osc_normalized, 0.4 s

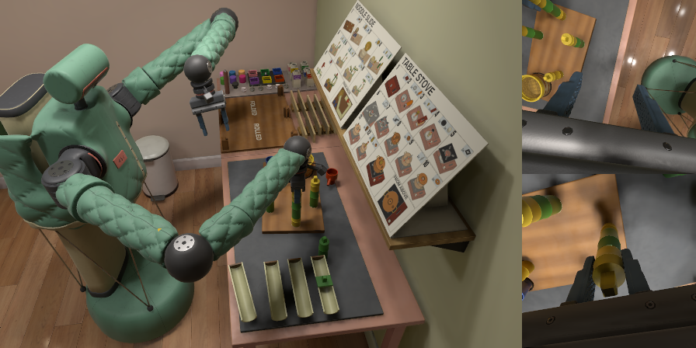R 796 -120 177, 1 0 -100, 6 -100 0, 32. L 519 -24 394, 20 -22 -96, -97 -15 -17, 66. Camera 769 -1113 1155, -7 75 -66, 100 6 -4

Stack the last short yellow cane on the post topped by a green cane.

[-0.006, 0.000, -0.063, 0.000, 0.000, 0.000, 1.00, -0.005, 0.001, 0.003, 0.000, 0.000, 0.000, -0.21]
